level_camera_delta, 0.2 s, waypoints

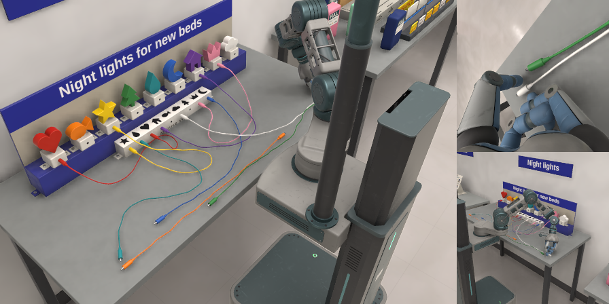R 383 1053 1536, 52 85 -8, -67 47 58, 19, tips 0 -39 157, -16 0 127, 0 -1 144, 22 0 96. Base. Camera 1056, 0 67 74, 100 0 0

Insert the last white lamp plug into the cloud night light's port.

R500500500500500500485t500506501i499500500m500493494r501500502
